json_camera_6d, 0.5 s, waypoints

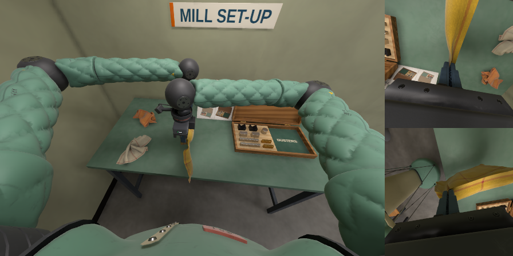R -35 44 524, 0 68 73, 9 -73 68, 2. L -14 -106 694, 1 67 74, -100 -7 7, 3. Base. Head 3 47. Camera 1586, 0 -67 -74
{"right": {"position": [-0.035, 0.044, 0.524], "rotation": [-0.996, -0.071, 0.060, 0.093, -0.730, 0.677], "gripper": 0.002}, "left": {"position": [-0.014, -0.106, 0.694], "rotation": [-0.096, 0.741, -0.665, -0.995, -0.067, 0.068], "gripper": 0.003}, "base": [0.000, 0.000, 0.000], "head": [0.054, 0.821]}

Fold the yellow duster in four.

{"right": {"position": [-0.035, 0.044, 0.524], "rotation": [-0.996, -0.072, 0.059, 0.093, -0.730, 0.677], "gripper": 0.000}, "left": {"position": [-0.014, -0.106, 0.694], "rotation": [-0.097, 0.741, -0.664, -0.995, -0.068, 0.069], "gripper": 0.000}, "base": [0.000, 0.000, 0.000], "head": [0.057, 0.818]}
